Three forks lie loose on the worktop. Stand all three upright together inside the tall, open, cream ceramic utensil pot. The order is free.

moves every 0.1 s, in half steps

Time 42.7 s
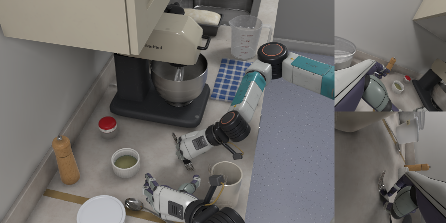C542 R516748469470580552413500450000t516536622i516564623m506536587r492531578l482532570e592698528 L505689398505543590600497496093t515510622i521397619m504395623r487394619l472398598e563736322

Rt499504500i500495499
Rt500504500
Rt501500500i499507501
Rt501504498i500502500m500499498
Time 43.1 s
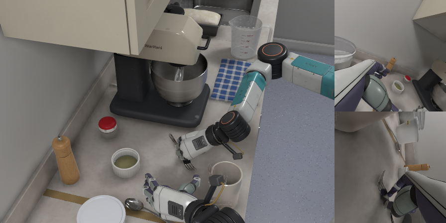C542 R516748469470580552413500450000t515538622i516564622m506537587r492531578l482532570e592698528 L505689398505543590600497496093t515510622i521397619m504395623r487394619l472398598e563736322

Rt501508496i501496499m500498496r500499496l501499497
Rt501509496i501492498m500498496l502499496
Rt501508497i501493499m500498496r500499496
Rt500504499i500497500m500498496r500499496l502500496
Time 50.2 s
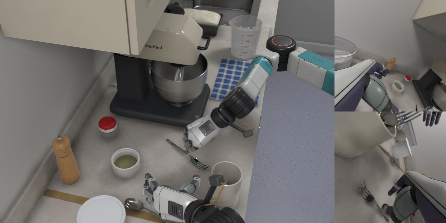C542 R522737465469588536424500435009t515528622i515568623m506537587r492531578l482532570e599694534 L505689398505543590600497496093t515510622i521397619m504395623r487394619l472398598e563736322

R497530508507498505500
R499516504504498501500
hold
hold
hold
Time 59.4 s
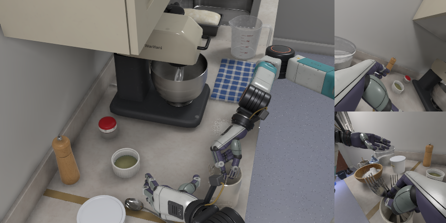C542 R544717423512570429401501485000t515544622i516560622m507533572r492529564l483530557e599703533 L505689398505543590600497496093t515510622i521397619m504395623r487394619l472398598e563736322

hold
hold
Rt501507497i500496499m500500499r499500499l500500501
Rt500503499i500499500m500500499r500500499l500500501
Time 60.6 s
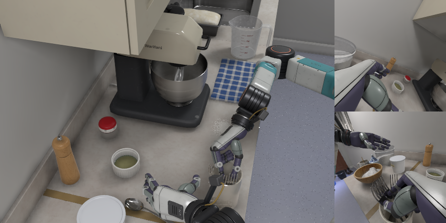C542 R544717423512570429401502485001t515534622i515568623m507533575r492529568l483530560e599703533 L505689398505543590600497496093t515510622i521397619m504395623r487394619l472398598e563736322

Ri500503500m500502506
Ri500499500m500502505r500501503l500500505
Ri500498500m500501503r500501503l500500505
Ri500498500m500501503r500501503
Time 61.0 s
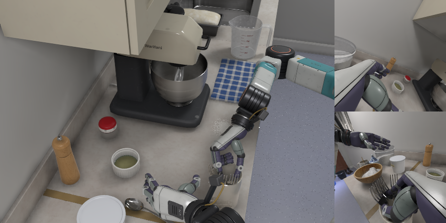C542 R544717423512570429401502485011t515527622i515570623m507535582r492530573l482531566e599703533 L505689398505543590600497496093t515510622i521397619m504395623r487394619l472398598e563736322

Rm499501504r499501503
Rl500501502
Rr500500502
Rl500501502
hold
R500498500
R501494506
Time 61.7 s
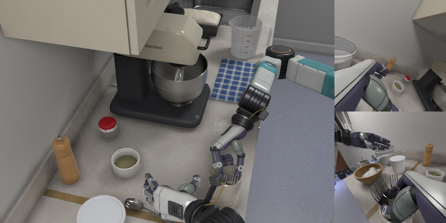C542 R544717423512570429401502485011t515527622i515569623m506536586r492531578l482532570e599703533 L505689398505543590600497496093t515510622i521397619m504395623r487394619l472398598e563736322

R500486512
R497474523
R495462535
R492446547
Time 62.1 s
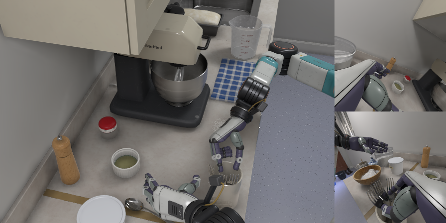C542 R543712428512570429401501485011t515527622i515569623m506536586r492531578l482532570e602699535 L505689398505543590600497496093t515510622i521397619m504395623r487394619l472398598e563736322

R491434554
R491430556
R493434551
R495450539
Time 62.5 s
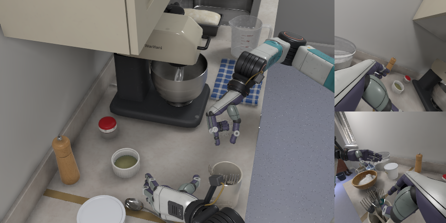C542 R541697440511570429401501485011t515527622i515569623m506536586r492531578l482532570e608693539 L505689398505543590600497496093t515510622i521397619m504395623r487394619l472398598e563736322

R497470525
R497484510
hold
hold
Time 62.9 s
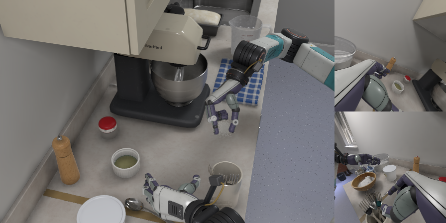C542 R541693443512570429401501485011t515527622i515569623m506536586r492531578l482532570e609691540 L505689398505543590600497496093t515510622i521397619m504395623r487394619l472398598e563736322

hold
hold
hold
hold
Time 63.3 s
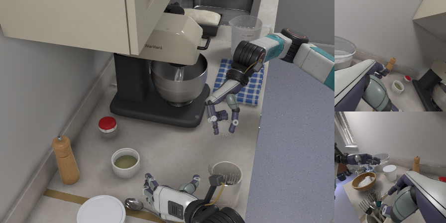C542 R541693443512570429401501485011t515527622i515569623m506536586r492531578l482532570e609691540 L505689398505543590600497496093t515510622i521397619m504395623r487394619l472398598e563736322

hold
hold
hold
hold
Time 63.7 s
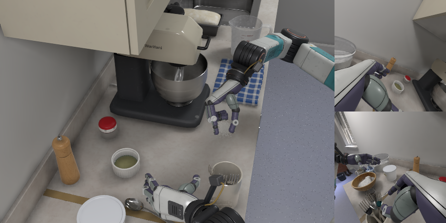C542 R541693443512570429401501485011t515527622i515569623m506536586r492531578l482532570e609691540 L505689398505543590600497496093t515510622i521397619m504395623r487394619l472398598e563736322

done
